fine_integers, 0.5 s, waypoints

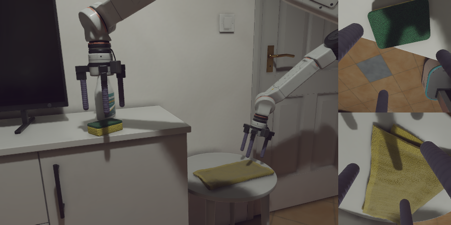R 649 -115 574, 11 22 -97, -62 -75 -24, 94. L 701 559 888, 0 0 -100, 20 -98 0, 110. Camera 8 836 1020, 78 -58 -21, -60 -80 -3
64944,-11496,57428,-27233,9689,-492,9359,70075,55932,88824,-31229,-3078,-17,10989

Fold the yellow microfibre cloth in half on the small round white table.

66755,-11708,57256,-25422,14586,-648,7179,70053,55905,88849,-31224,-3078,-19,10990
